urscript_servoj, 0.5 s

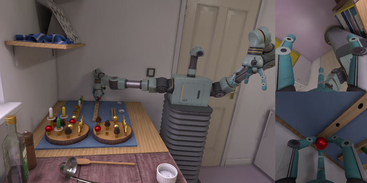R joints 139 97 27 51 62 121 58, -221 -766 55, 0 0 -100, 45 -89 0, 32, tips 0 -24 146, 21 13 147, -20 11 146. L joints 142 29 -103 82 -100 139 -88, 421 165 417, 0 0 -100, 0 -100 0, 142, tips 0 82 147, 71 -41 147, -71 -41 147. Torso joints 344. Base. Camera 1285 -412 568, -96 1 -27, -1 100 8
servoj([2.4224, 1.6897, 0.4781, 0.8917, 1.0784, 2.1091, 1.0040]) # right
rq_move(197) # right
set_thumb([0.000, -0.024, 0.146]) # right
set_index([0.021, 0.013, 0.147]) # right
set_middle([-0.020, 0.011, 0.146]) # right
servoj([2.4733, 0.4983, -1.8058, 1.4249, -1.7458, 2.4300, -1.5431]) # left
rq_move(0) # left
set_thumb([0.000, 0.082, 0.147]) # left
set_index([0.071, -0.041, 0.147]) # left
set_middle([-0.071, -0.041, 0.147]) # left
set_torso([0.344])
set_base([0.000, 0.000, 0.0000])

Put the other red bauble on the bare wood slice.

servoj([2.4659, 1.5498, 0.5280, 1.0259, 0.9123, 2.1121, 0.9107]) # right
rq_move(223) # right
set_thumb([0.000, -0.010, 0.141]) # right
set_index([0.003, 0.002, 0.138]) # right
set_middle([-0.004, 0.002, 0.138]) # right
servoj([2.4724, 0.4981, -1.8068, 1.4232, -1.7462, 2.4297, -1.5448]) # left
set_base([0.000, 0.000, -0.0001])
